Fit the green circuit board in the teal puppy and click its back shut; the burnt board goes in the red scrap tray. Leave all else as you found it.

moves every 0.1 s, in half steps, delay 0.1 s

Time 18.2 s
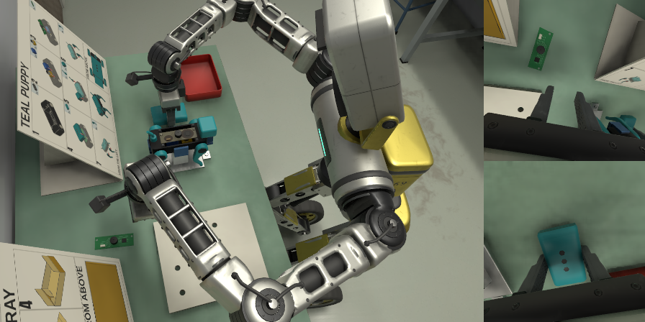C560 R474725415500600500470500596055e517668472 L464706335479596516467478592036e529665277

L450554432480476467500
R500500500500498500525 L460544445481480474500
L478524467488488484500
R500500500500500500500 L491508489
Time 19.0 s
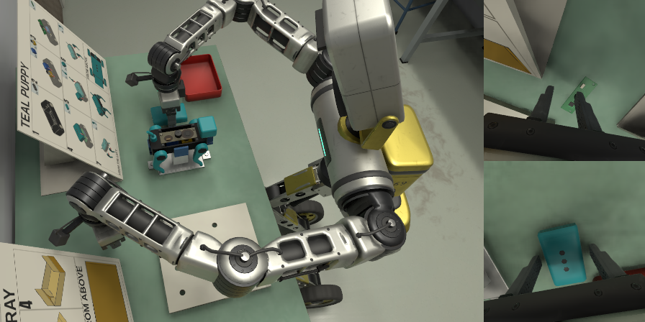C560 R474725415500600500470500595080e517669472 L454717322501600500449500586036e520669295

hold
hold
R500464498 L498504534
R500424496500500500460 L496510564500502500500
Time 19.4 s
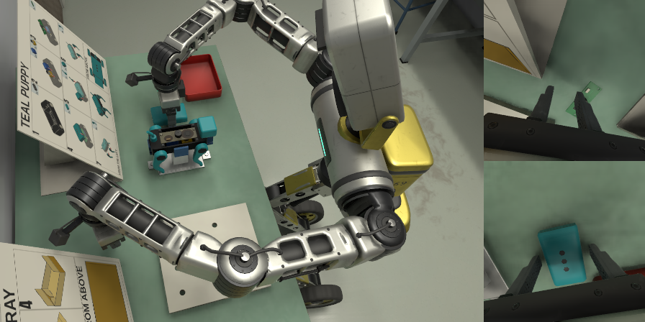C560 R474724415500600500470500595080e517669472 L454717322500600500449500586036e520668295

R503400488498496504460e503458490 L499520562
R507398479497492506460e505452489 L498526536500502502500
R510396467497490510486 L500530516
R513402457497490510500 L501530506
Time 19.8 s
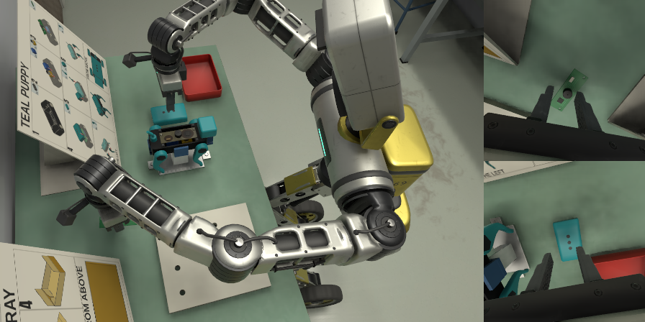C560 R475703411497600499466500594036e518661471 L453721333500600500451500587036e518670301

R518420438497490510500 L500520500
R524442416495490509500
R528466403495490509500
R530484399497490508500e483472440
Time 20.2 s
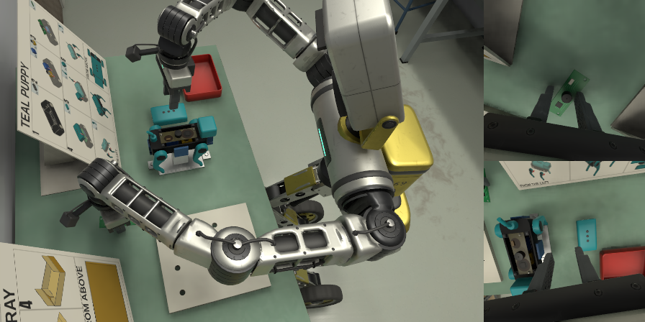C560 R479688397489599495459500591036e516653463 L453725333500600500451500587036e518672301

R527494409497492508500
R523496428497494506500
R513498459
hold
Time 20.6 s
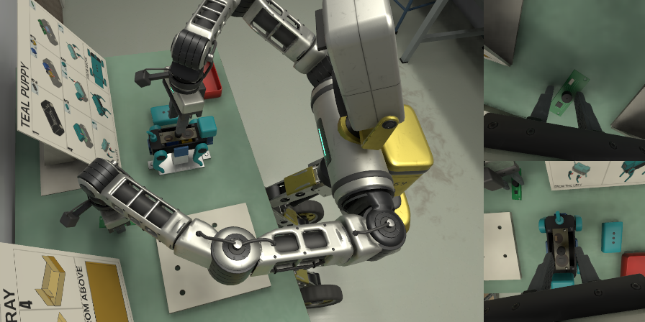C560 R485686379485599493454499589036e513648451 L454725333500600500451500587036e518672301

hold
L500500500500500500475
hold
hold
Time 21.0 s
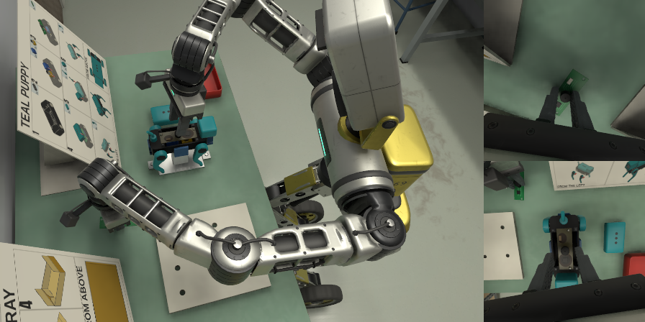C560 R485686379485599493455500589036e513648450 L453725333500600500451500587015e518672301

hold
hold
L500500500500500500495
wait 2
R500520500
R500538500498500502500
R500542500
